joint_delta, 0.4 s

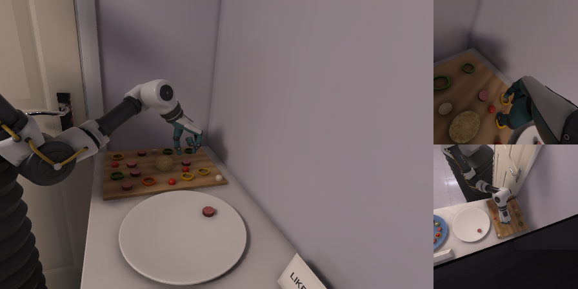R joints 22 0 92 -18 -81 28, 542 -282 93, 0 0 -100, 87 -50 0, 22, tips 15 21 124, 15 73 126, 6 43 74, -10 40 67, -22 39 60. Torso joints 438. Base. Camera -52 -700 432, 82 43 -39, 50 -86 11

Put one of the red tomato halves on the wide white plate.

R475502454498568522499t500501500i500499500m500500500r500500500l500500500 B500500500
